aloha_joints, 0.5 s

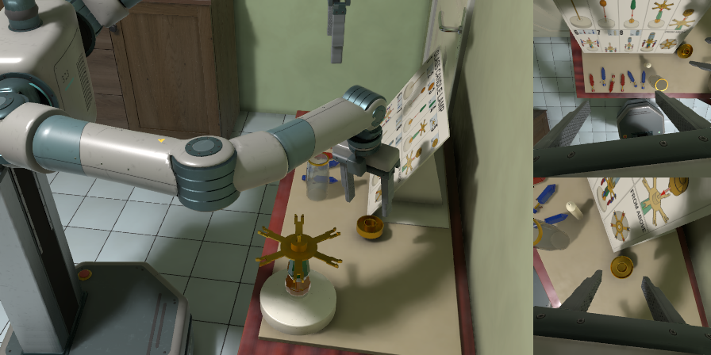R joints 95 28 -96 72 -86 78 -11, 769 -181 120, 13 10 -99, 81 -59 5, 78. L joints 118 17 -103 64 115 -98 45, 706 120 342, 0 0 -100, 0 -100 0, 128. Torso joints 643. Camera 592 -1168 988, -3 78 -63, 100 2 -2
[2.052, 0.299, -1.799, 1.112, 2.012, -1.704, 0.791, 1.00, 1.661, 0.492, -1.684, 1.253, -1.492, 1.358, -0.189, 0.61, 0.643]

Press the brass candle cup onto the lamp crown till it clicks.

[2.052, 0.299, -1.799, 1.112, 2.012, -1.705, 0.791, 1.00, 1.603, 0.479, -1.701, 1.220, -1.500, 1.260, -0.055, 0.61, 0.643]
